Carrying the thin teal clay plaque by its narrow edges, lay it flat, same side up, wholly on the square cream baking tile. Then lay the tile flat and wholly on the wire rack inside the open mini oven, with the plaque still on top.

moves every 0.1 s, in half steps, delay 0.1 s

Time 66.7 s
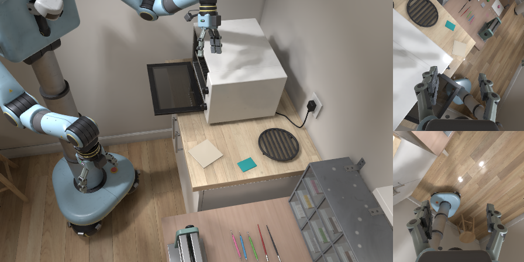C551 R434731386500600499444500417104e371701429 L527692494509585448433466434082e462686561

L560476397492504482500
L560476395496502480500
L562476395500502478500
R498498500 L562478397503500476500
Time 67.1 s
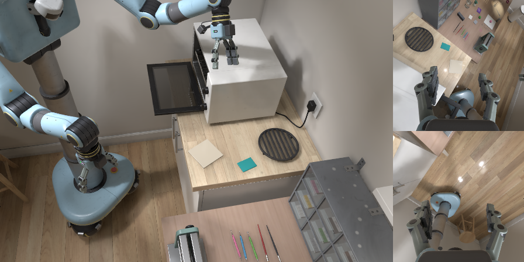C551 R434731386500600499444500417104e371701429 L541687471518582446427474437082e466678538

L562480399505498474500
L564480401509498470500
L560478405511498466500
L556478415511496464500
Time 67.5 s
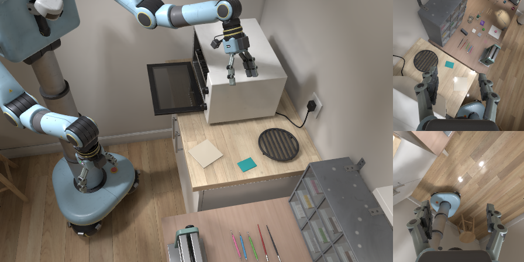C551 R434730386500600499444500417104e371701429 L554683450536579451424494435082e468662519

L548480431511496466500
L537482447509498468500
L525488469506498478500
L512494490502498490500
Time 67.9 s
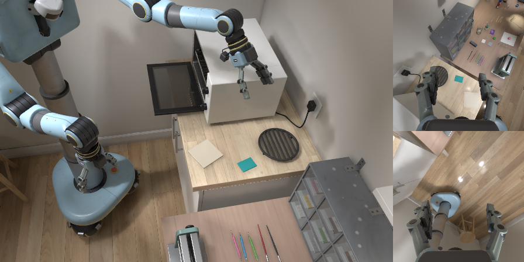C551 R434730386500600499444500417104e371701429 L561680440549575456425511435082e467649510

L504496500
hold
hold
hold
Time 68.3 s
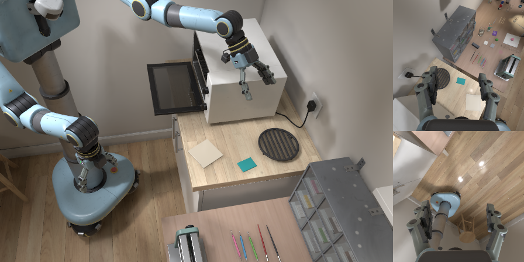C551 R434730386500600499444500417104e371701429 L561680440551574456426512434082e467649509

hold
R500504500 L500504502
R500510502e500510500 L500510502e500512500
R498516502e500520500 L498516500e500522500
R498522500e500526500 L498522500e500528500
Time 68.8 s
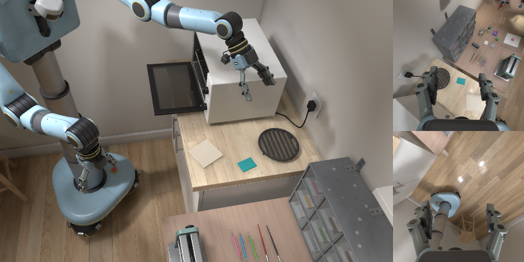C551 R434733387500600499444500417104e371703429 L561683440551574456426512434082e467652509

R500528500e500530500 L500528500e500530500
R500534500e500536500 L500536500e500536500
R500540502e500542500 L500540500e500542500
R498546500e498544500 L500544500e500546500
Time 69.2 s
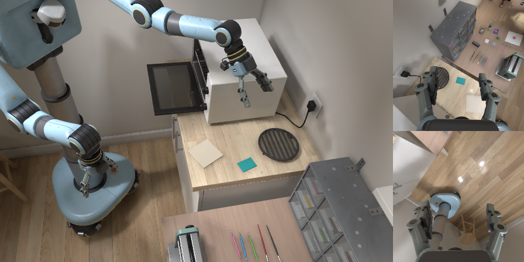C551 R434742387500600499444500417104e371711429 L561691440551574456426512434082e467659509

R498552500e498544502 L498550500e498548500
R498548500e498542502 L498548502e498546500
R500544502e498540502 L500542502e500544500
R500540502e500540500 L500538502e500542500
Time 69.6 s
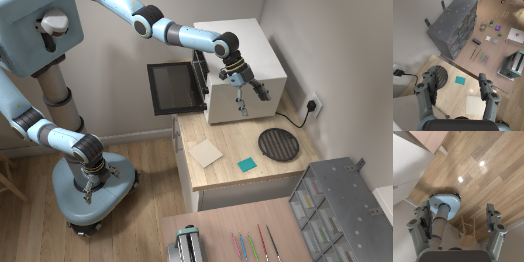C551 R434753386500600499444500417104e370720429 L561702440551574456426512434082e467669510

R500538502e500542500 L498540500e500542500
R500538500e500542500 L498540500e500544498
R498538500e500542500 L498538500e500542498
R498540500e500542500 L500540500e500542500
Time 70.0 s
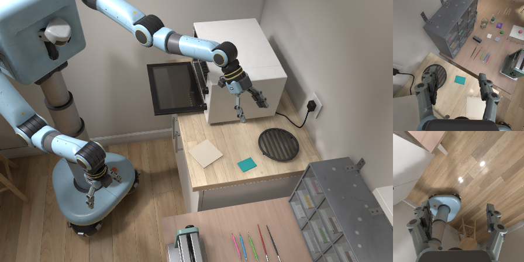C551 R434761386501600499444500417104e371729429 L561711440551574456426512434082e467679509

R500542500e500542500 L500542500e500544500
R500542500e500542500 L500540500e500546500
R500542500e500542500 L500540500e500546500
R498540500e500542500 L498540502e500546500
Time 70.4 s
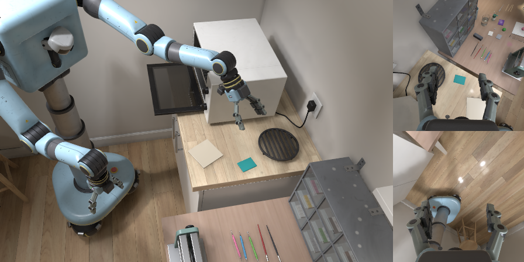C551 R434770386500600499444500417104e371739429 L561719440551574456426512434082e467688509

R498540500e500542500 L498540502e500546500
R498540502e500542500 L500538500e500544500
R500546502e500544500 L500542500e500546498
R500546502e500544500 L500542500e500548498
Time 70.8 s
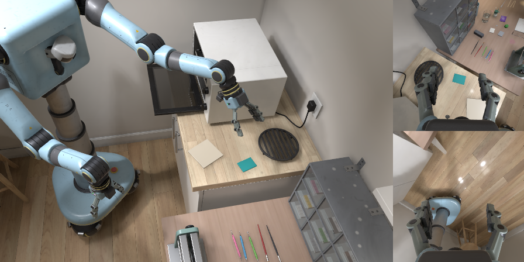C551 R434781387500600499444500417104e370748429 L561729440551574456426512434082e467698509

R498548502500500502500e500544500 L498544502e500550500
R496546502e500542500 L498540500e500548500
R498546502502500500500e500542498 L500538500e500546498
R498544500502500500500e500542498 L500538500e502546498
